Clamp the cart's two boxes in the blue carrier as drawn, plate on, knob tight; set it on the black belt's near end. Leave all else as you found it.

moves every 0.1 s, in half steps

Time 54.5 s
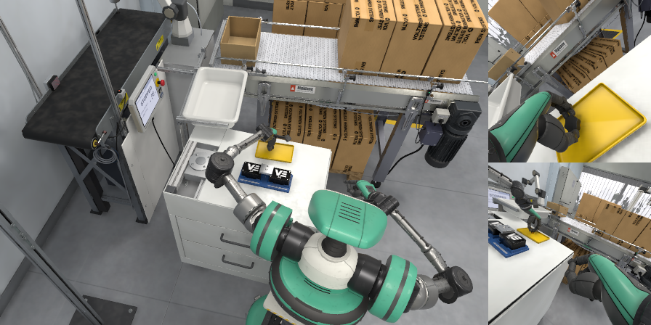C551 R607830474467591525493471596000t532578595i529607624m505540564r490537558l478537554e680820379 L534850558500600500472500404026t516472624i524431625m507431625r490458556l478458551e479781468

R367492499518462475500e468484587 Lt503474491m499513496r500499499
R385496491515466477500e469480575
R405498487513472478500e472478561
R425500485510476482500e475480548
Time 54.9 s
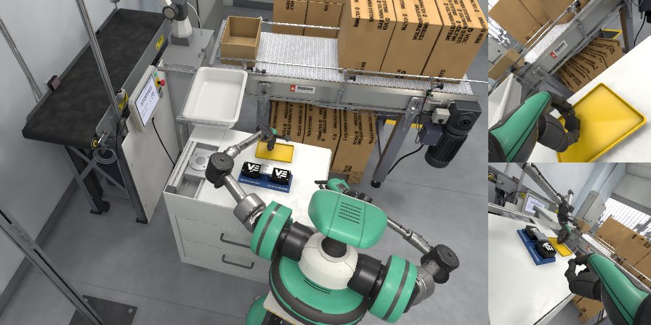C551 R583830473477593528464465587000t532578595i528606624m505540564r490537558l478537554e674816395 L534850558500600500472500404026t516472624i524431625m506431625r490457556l478458551e479782468

R443502487509482486500e480484534
R461502491506488491500e487488524
R479500495503492495500
hold
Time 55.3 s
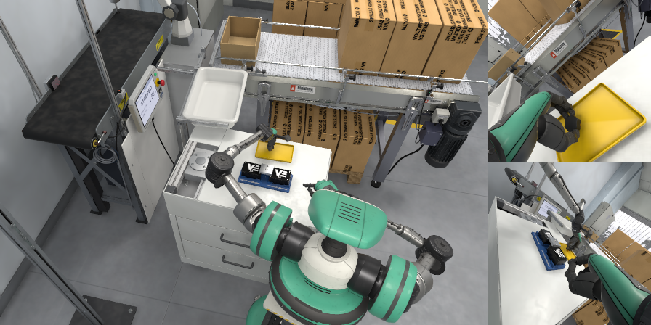C551 R574830471482594531453465581000t532578595i528606624m505540564r490537558l478537554e670813401 L534850558500600500472500404026t516472624i524431625m506431625r490457556l478458551e479781468

hold
hold
R500500498
R498504502 L500492500
R486522509 L500470500
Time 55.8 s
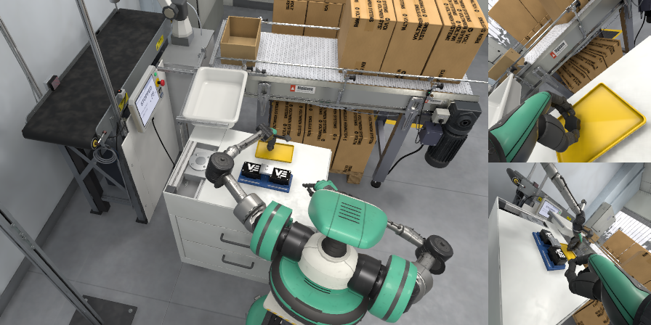C551 R574831471482594531452465580000t532578595i528606624m505540564r490537558l478537554e670813401 L534850558500600500472500404026t516472624i524431625m506431625r490457556l478458551e479781468

R473540519 L499444496500498498500
R464552525 L497424479500490500500
R461552528 L493420457500480500500
R465544527500502500500 L489440430500466500500
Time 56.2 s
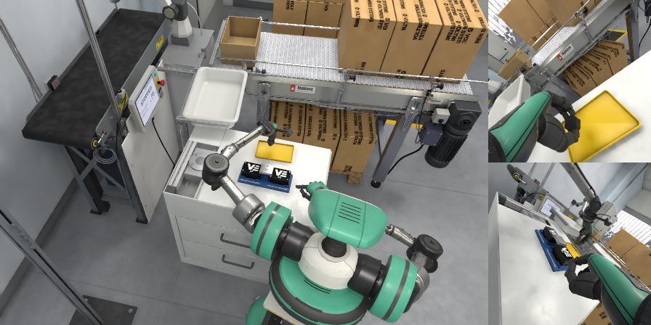C551 R567840476482594530452465581000t532578595i528606624m505540564r490537558l478537554e663818405 L534836554500600500479500402026t516472624i524431625m506431625r490457556l478458551e475780464

R472536526 L486462409500456500500
R473530527500500500500 L484476398500452502500
R475528529e473504519 L485478400498450502500
R477522528 L486480407498454502500
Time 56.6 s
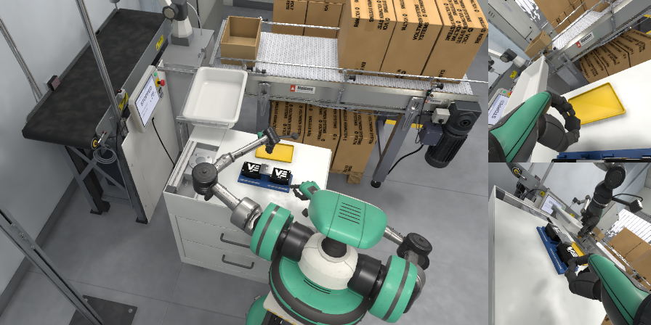C551 R561847482482594530453465581000t532578595i528606624m505540564r490537558l478537554e657821408 L531829534501600501512501401026t516472624i524431625m506431625r490457555l478458551e466783456

R483518523 L488484417498460502500
R489510512 L489488430498466502500
L492494443498472502500
L493500457498480502500
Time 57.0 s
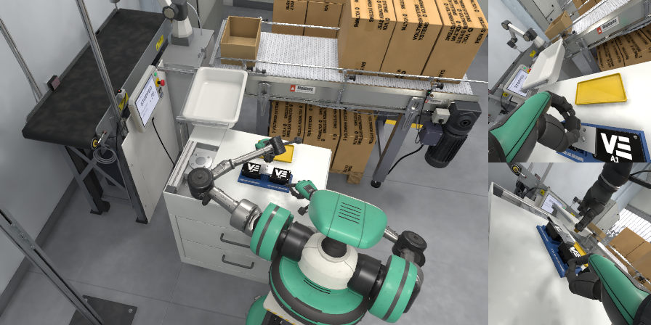C551 R559850485482594530453465581000t532578595i528606624m505540564r490537558l478537554e654822410 L528827520501600501537501407026t516472624i524431625m506431625r490457555l478458551e463785452

R500498500 L496508472498486502500
L497516485
L499520494
L500512498500498500500
